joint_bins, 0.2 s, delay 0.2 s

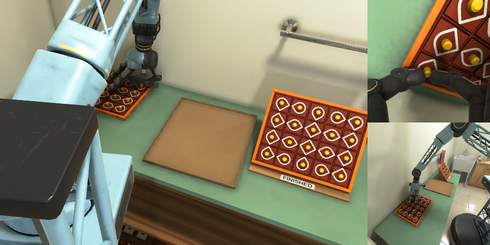R joints 17 56 21 91 -20 29 -88, 818 -4 26, 12 12 -99, -17 98 10, 6, tips 0 -17 158, 30 111 168, 0 12 160, -30 117 164. Torso joints 538. Camera -282 -245 772, 76 4 -64, 9 -100 4

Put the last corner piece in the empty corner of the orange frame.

128 127 128 128 128 129 128 15 128 127 128 128 128 128 128 129 128 128 128 128 128
